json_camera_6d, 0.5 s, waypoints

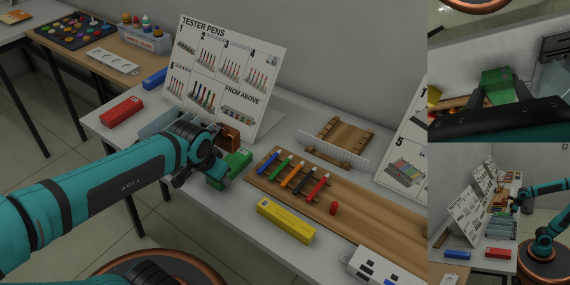R 13 97 943, 31 44 84, -76 -41 50, 54. Base. Camera 734, -5 -73 -68
{"arm": {"position": [0.013, 0.097, 0.943], "rotation": [-0.567, 0.796, -0.213, -0.764, -0.411, 0.498], "gripper": 0.054}, "base": [0.000, 0.000, 0.000]}

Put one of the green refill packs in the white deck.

{"arm": {"position": [0.013, 0.093, 0.939], "rotation": [-0.567, 0.796, -0.212, -0.764, -0.411, 0.498], "gripper": 0.068}, "base": [0.000, 0.000, 0.000]}
